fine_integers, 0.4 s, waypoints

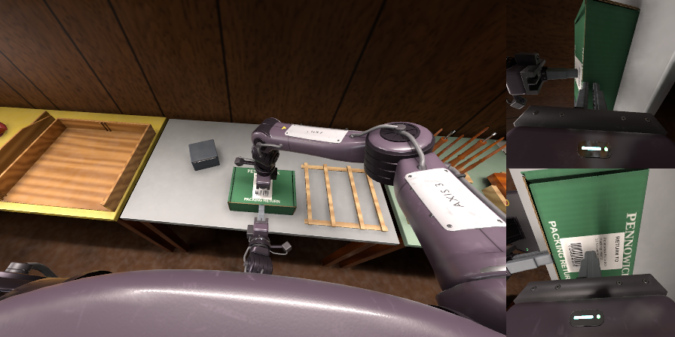R 506 2 96, 3 0 -100, 100 0 3, 0. L 415 1 71, 97 1 -25, -25 0 -97, 8. Base. Camera 126 7 760, 57 5 -82, 9 -100 0
50579,184,9597,22026,22106,315,0,41507,57,7122,-13986,13800,-10713,789,0,0,0

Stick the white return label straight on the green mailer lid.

48121,159,9097,21914,22287,196,0,41696,97,7117,-13991,13794,-10713,900,-5,1,1
